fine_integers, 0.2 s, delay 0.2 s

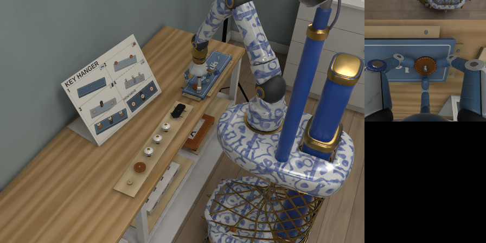R 429 -173 25, 1 0 -100, 50 87 0, 49, tips 0 -32 133, 28 16 133, -28 16 133. Base. Camera -153 1157 1265, 31 -63 -71, -89 -45 1
42950,-17276,2452,8076,30251,-24,4888,0,-3248,13293,2808,1621,13331,-2802,1630,13311,0,0,0

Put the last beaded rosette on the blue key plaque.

42915,-14486,7639,8093,30315,-116,4972,0,-3331,13374,2812,1688,13420,-2813,1633,13370,3,1,0
